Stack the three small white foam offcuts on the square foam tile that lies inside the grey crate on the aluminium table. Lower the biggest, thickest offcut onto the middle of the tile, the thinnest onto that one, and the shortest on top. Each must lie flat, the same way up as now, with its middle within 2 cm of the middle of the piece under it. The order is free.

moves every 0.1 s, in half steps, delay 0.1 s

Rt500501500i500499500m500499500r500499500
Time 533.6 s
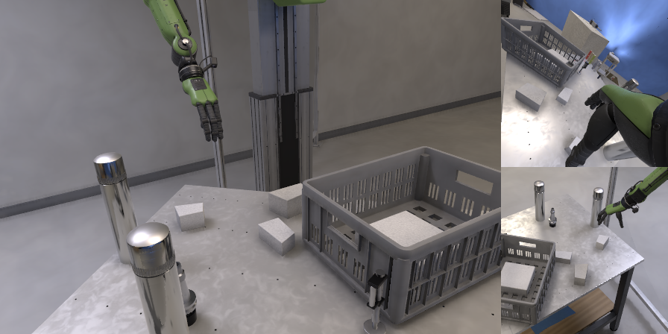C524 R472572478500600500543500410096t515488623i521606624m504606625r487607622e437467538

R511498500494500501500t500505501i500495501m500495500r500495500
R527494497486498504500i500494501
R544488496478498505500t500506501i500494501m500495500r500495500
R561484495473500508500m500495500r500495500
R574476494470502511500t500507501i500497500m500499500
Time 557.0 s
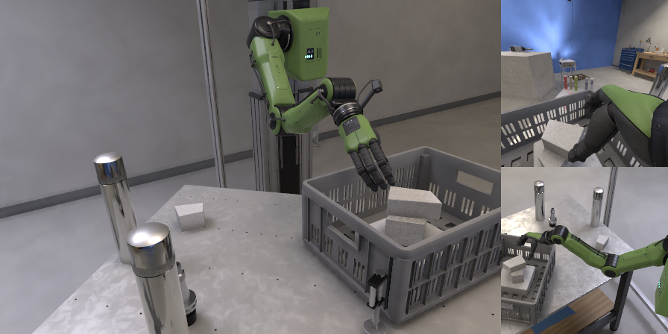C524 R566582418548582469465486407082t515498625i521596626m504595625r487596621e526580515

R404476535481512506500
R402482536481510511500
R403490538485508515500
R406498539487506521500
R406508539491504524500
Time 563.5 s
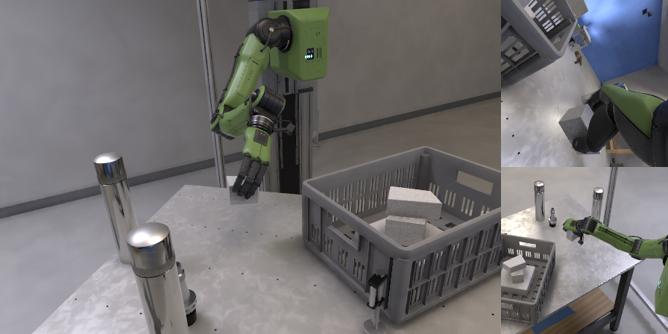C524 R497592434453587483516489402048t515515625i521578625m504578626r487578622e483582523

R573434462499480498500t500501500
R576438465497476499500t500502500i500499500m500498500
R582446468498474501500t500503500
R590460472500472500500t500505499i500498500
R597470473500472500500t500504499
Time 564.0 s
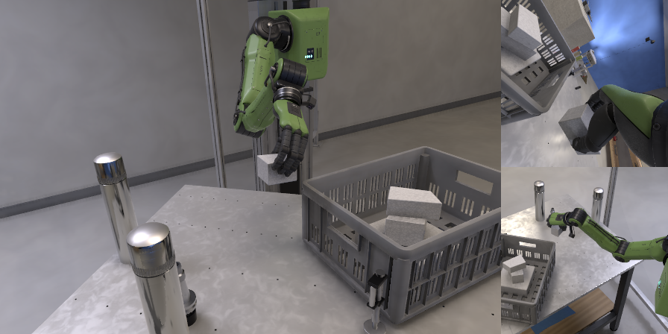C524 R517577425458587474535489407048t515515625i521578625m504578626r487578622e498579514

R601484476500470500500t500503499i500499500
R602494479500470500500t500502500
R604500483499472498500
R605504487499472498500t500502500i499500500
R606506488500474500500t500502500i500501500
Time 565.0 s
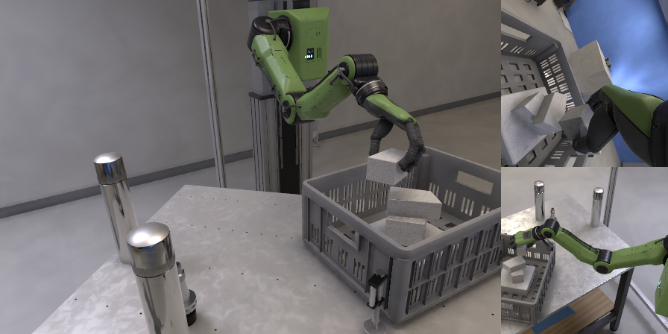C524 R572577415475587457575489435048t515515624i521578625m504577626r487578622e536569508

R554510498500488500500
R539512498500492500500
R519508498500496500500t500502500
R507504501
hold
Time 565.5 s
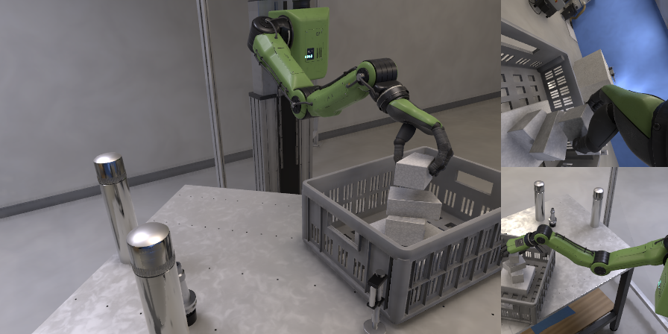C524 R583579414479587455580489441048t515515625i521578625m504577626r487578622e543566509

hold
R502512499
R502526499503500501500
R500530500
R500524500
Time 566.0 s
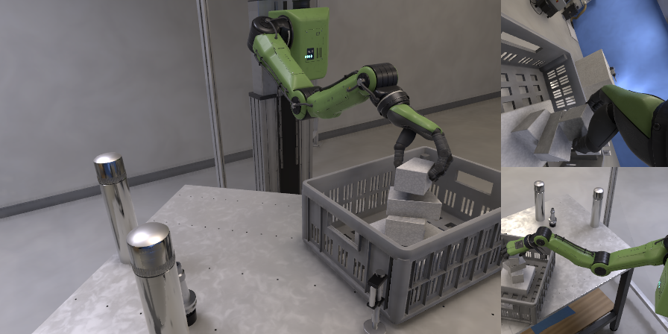C524 R583583414478587456580490441048t515515625i521578625m504577626r487578622e543566509

R500518500
R502512499t500501500m500499500
R503508501502500499500m500499500
R501506502t500499500i500501500m500501500r500501500
Rt500498500i500503500m500502500r500503500
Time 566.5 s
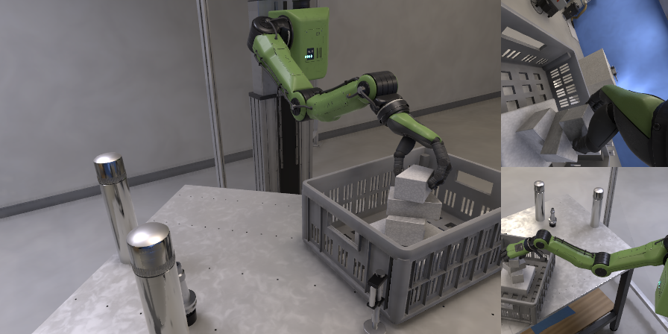C524 R583587414478587456580490441048t515514625i521578625m504578626r487578622e542568510

Rt500496500i500504500m500504500r500504500
Rt500495500i500505500m500505500r500505500
Rt500489500i500511500m500512500r500511500
Rt500490500i500511500m500512500r500511500
Rm500508499
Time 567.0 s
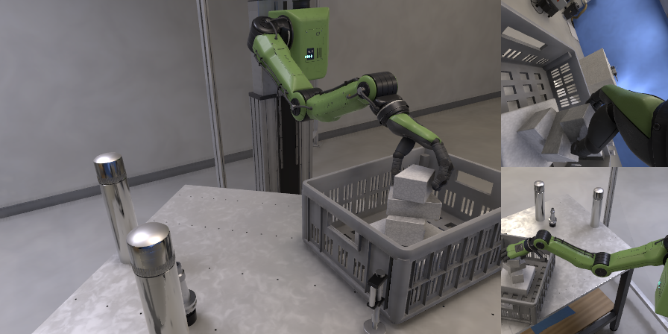C524 R583587414478587456580490441068t515505625i521588625m504588626r487588622e542568510

Rt500496500i500504500m500504499r500504500
hold
R500490500498502496500t501494500i500507500m500507500r500507500
R498470501496506491500
R484450503492510486500t500496500m500504500
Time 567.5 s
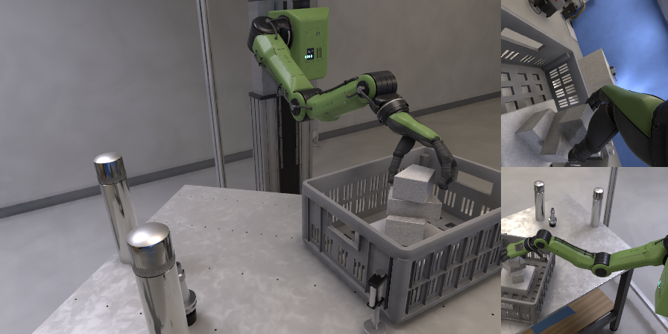C524 R583584414480587456578487439088t515496625i521599625m504599625r487599622e542568510

R460434504491516484500
R438436508494520485500
R417448510497522493500
R407460512499520498500
R404466516498520501500
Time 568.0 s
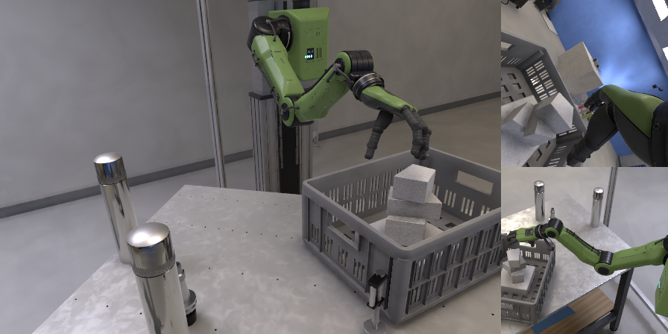C524 R568570416481587454566476429091t515494625i521600625m504599625r487600622e535572510

R409472516498520501500
R418474516499518503500
R428478514499516503500
R442482512499512503500
R458488509501508502500
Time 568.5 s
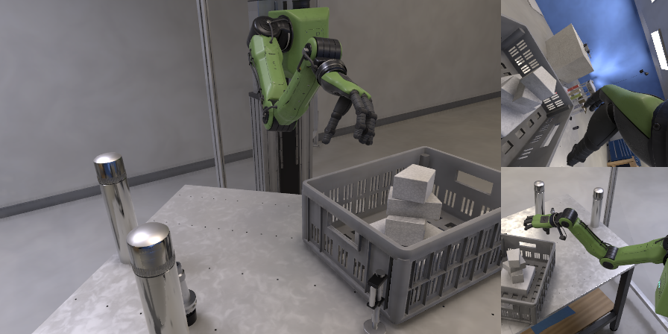C524 R544562421473585456553475419091t515494625i521600625m504599625r487600622e519575509

R480494504501504502500
hold
hold
hold
hold
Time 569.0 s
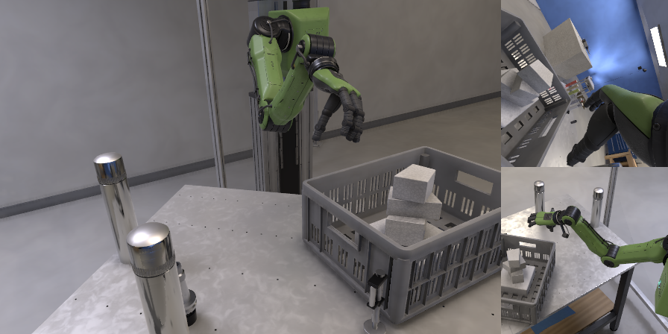C524 R542562422471585457552476418091t515494625i521600625m504599625r487600622e517575509

hold
hold
hold
hold
hold
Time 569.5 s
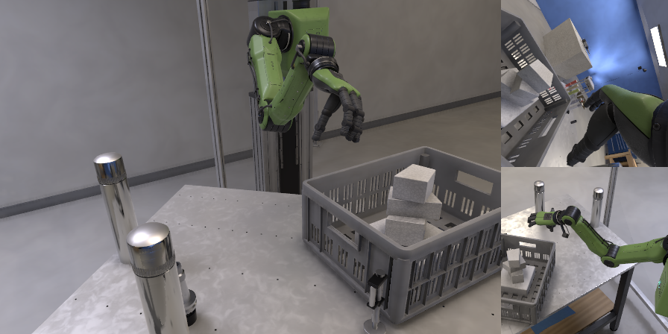C524 R542562422471585457552476418091t515494625i521600625m504599625r487600622e517575509

done
